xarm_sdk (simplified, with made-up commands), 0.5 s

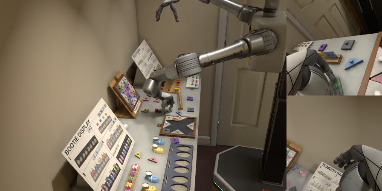R 624 -11 518, 5 0 -100, 100 0 5, 104, tips 9 -10 133, 25 112 135, 7 113 135, -11 113 131. L 566 233 18, -3 -5 -100, 50 87 -6, 9, tips 17 -33 122, 18 -69 124, 6 -47 80, -11 -43 71. Camera 195 1583 880, 32 -82 -47, -94 -33 -6
right.set_servo_cartesian([624.5, -11.0, 518.4, 176.9, 0.0, 90.1])
right.set_gripper_position(850)
right.move_thumb(8.8, -9.9, 133.1)
right.move_index(24.9, 112.2, 134.9)
right.move_middle(6.5, 112.7, 135.3)
right.move_ring(-11.4, 113.1, 131.4)
left.set_servo_cartesian([566.3, 233.2, 17.6, -176.7, 0.1, 150.1])
left.set_gripper_position(72)
left.move_thumb(16.7, -32.9, 122.4)
left.move_index(18.3, -68.9, 124.3)
left.move_middle(6.5, -47.0, 79.8)
left.move_ring(-10.9, -43.2, 71.3)

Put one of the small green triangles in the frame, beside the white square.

right.set_servo_cartesian([624.5, -10.7, 518.4, 177.0, 0.0, 90.1])
left.set_servo_cartesian([566.3, 233.2, 12.7, -176.8, 0.1, 150.1])
left.set_gripper_position(0)
left.move_thumb(17.6, -40.0, 122.1)
left.move_index(19.1, -58.8, 124.2)
left.move_middle(6.4, -47.2, 80.1)
left.move_ring(-10.9, -43.3, 70.8)
